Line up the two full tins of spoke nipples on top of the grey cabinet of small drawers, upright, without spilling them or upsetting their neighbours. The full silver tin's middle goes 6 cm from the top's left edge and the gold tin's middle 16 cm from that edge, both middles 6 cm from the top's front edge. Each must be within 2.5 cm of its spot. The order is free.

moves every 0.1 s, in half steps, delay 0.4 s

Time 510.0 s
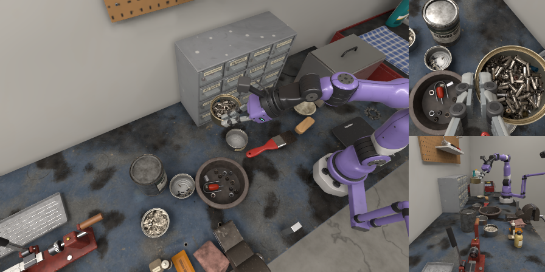C558 R518609335430571513506487599005

R512460604494534504500
R502474608497532503500
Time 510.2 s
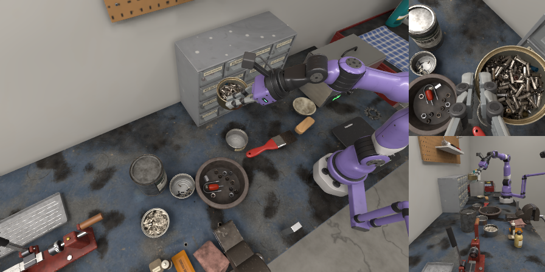C558 R520603345433571521520489597005

R492488611499528502500
R484502610499522502500
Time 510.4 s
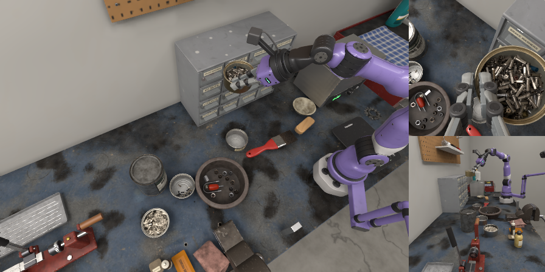C558 R523596356436571529533491594005

R478510603501518503500
R479514586501516503500
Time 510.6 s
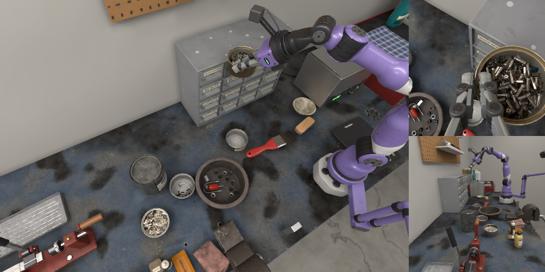C558 R524593367439571535545494589005

R482514568501512503500
R489514545502506501500
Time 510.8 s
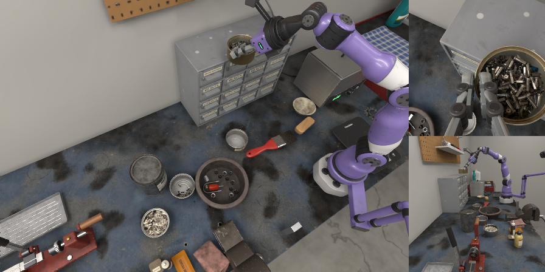C558 R523592379443571540553495584005

R493514527503502499500
R497512514
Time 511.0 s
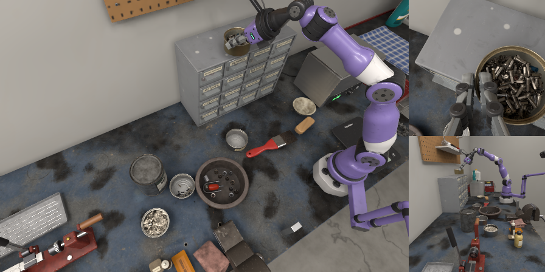C558 R520594390445571543559496581005

R498508506503498499500
hold
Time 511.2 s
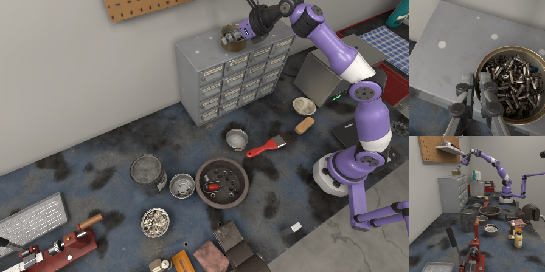C558 R519596397446571545561497579005

hold
hold
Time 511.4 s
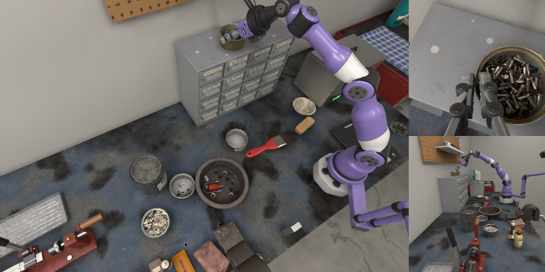C558 R518597399446571546562496578005

hold
R502502501501500498516
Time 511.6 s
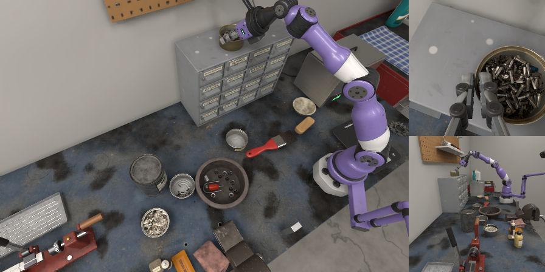C558 R518598399446570546561496579005

hold
hold
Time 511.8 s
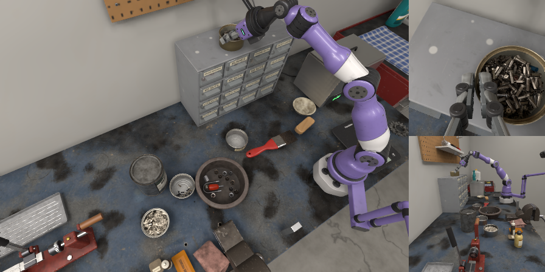C558 R518598399446570546561496579005

hold
hold
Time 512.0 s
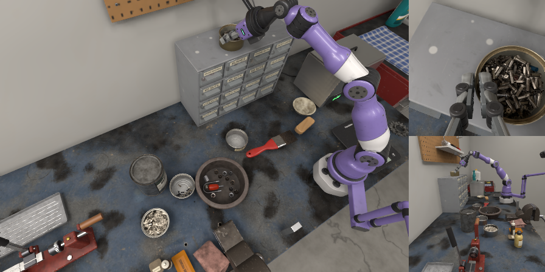C558 R518598399446570546561496579005

hold
hold
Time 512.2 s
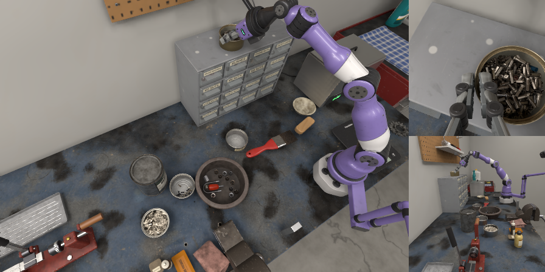C558 R518598399446570546561496579005

hold
R505494493
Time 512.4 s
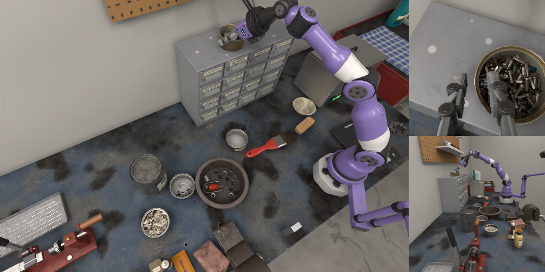C558 R518598400446571546561495579022

R513486490
R519480486
R524478482
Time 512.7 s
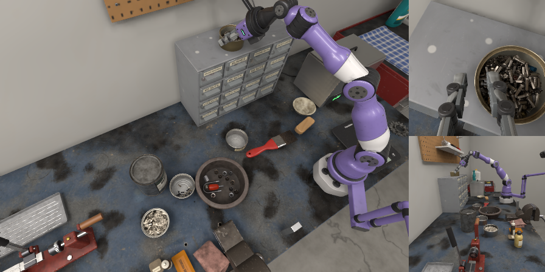C558 R518598400446571546561495579022

R530482473
R532486463499498497500
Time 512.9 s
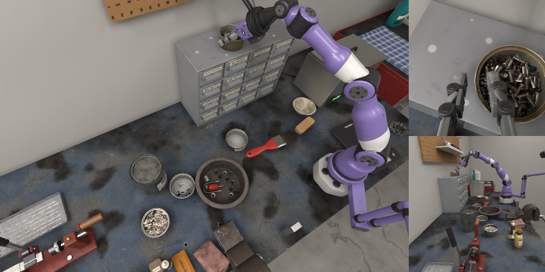C558 R518598399446571546561495579022

R514492437498490495500
R492500413496480494500
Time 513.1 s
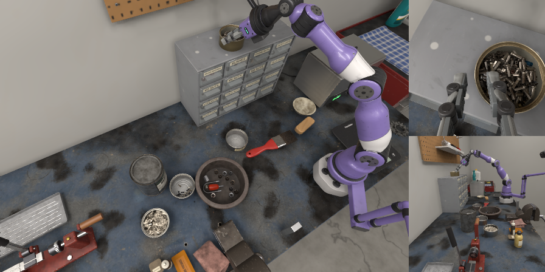C558 R520595397446571546561495579022

R473512405499472493500
R461520403500468494497
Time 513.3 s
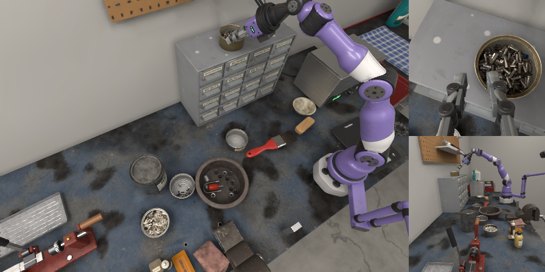C558 R524593395446571546561495579022

R458530406501466496500
R457540408504464500500
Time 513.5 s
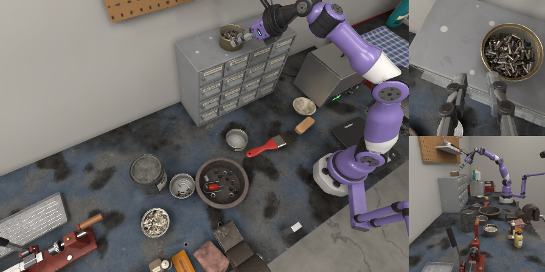C558 R526592388446572544558494581022

R458548410506464502500
R459552413505466504500
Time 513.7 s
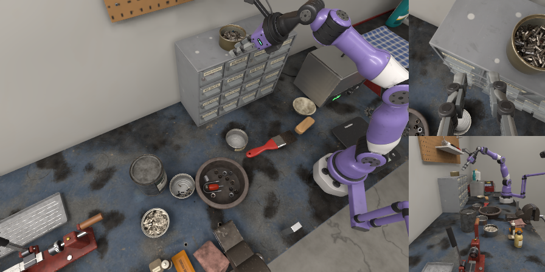C558 R523593378443573538550494586022

R459554413504466506500
R461554414503468508500
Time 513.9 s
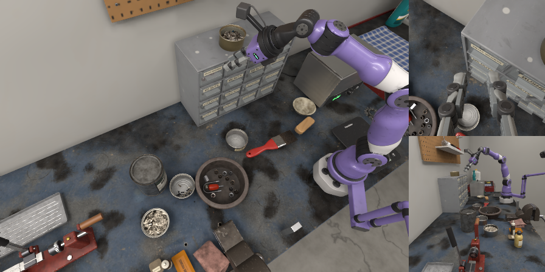C558 R519596367440574532539492592022

R461554414501470509500
R461554414499470508500
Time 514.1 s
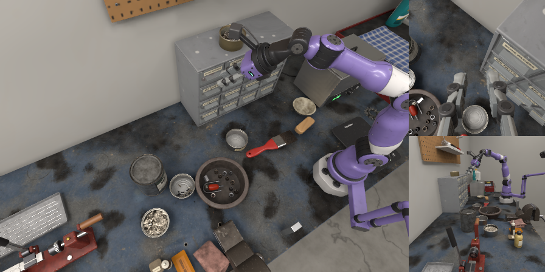C558 R514602357436573525526489596019

R461554414497472507500
R461554414495474507500
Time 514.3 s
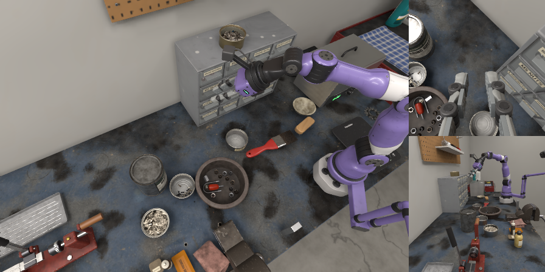C558 R510608348432571519514488598019

R461554414495474507500
R461554414494474509500
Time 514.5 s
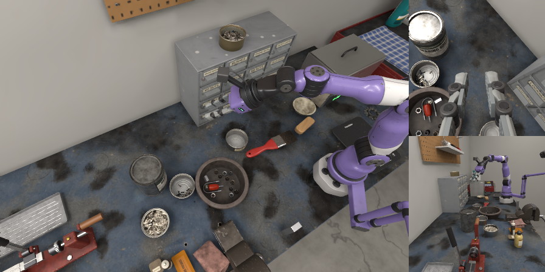C558 R506612341429569514507487599019

R461554414493474508500
R461554414491476507500
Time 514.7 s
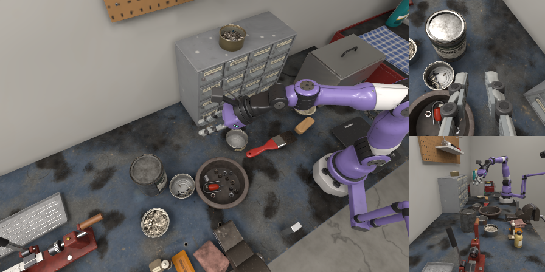C558 R501619329426567504494488599019

R461556414491476507500
R463556414493474506500
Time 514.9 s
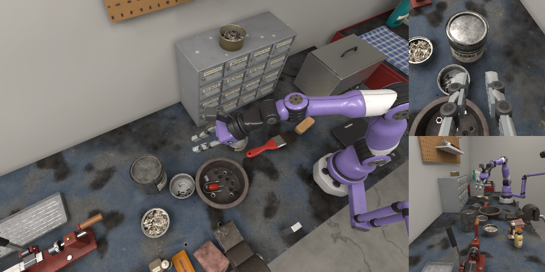C558 R497625320424565496485489598019

R462556416493474506500
R462558418495476507500
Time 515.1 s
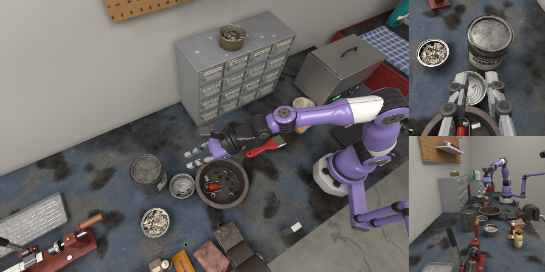C558 R493631310423563487476491597019

R460560422496478505500
R461562426496480505500
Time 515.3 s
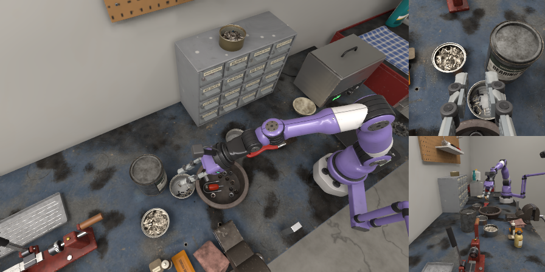C558 R488637301423560478468493594019

R466556439498486506500
R472548457499492504500
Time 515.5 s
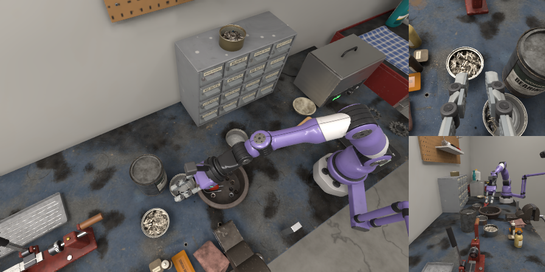C558 R485642294424559471461494592019

R481534473
R487522484
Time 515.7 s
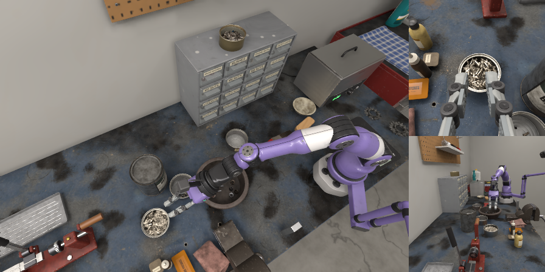C558 R480650283427557463451495587019

R493512491
hold
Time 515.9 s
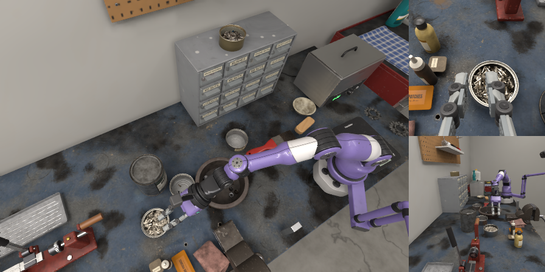C558 R477655277428556459447495585019

hold
hold
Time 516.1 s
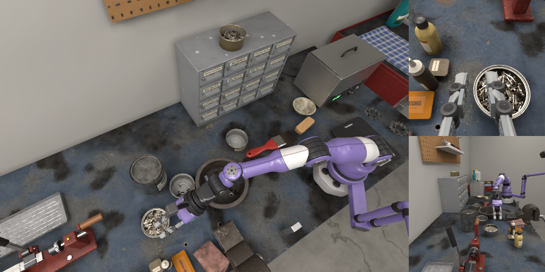C558 R474660273428555457445495584019

R499514502
R499530502
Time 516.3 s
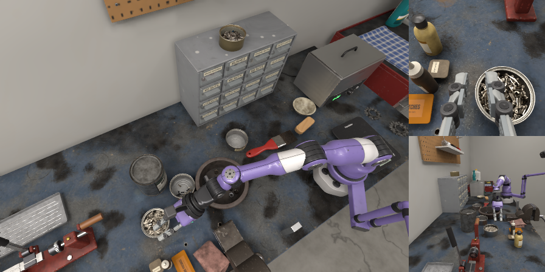C558 R473661272428555457445495584019

R500540500
R500542500
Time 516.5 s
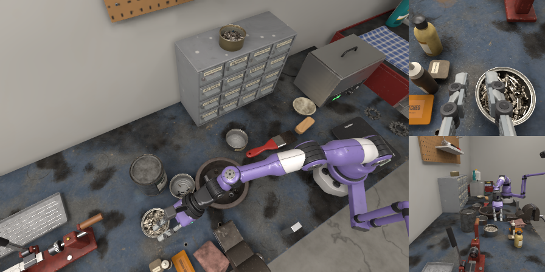C558 R473662272428554457445495584019

R500536500
R499526502
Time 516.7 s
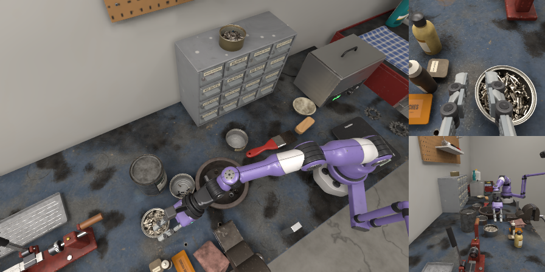C558 R473664272428554457445495584019

R500516500
R500510500
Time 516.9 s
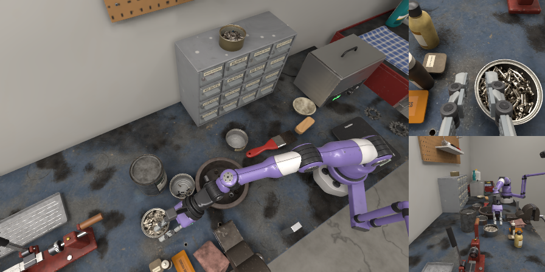C558 R473668272428554457445495584019

hold
hold
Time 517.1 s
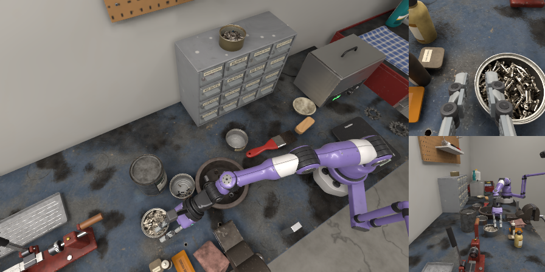C558 R473672272428554457445495584019

R500500500500500500481
hold
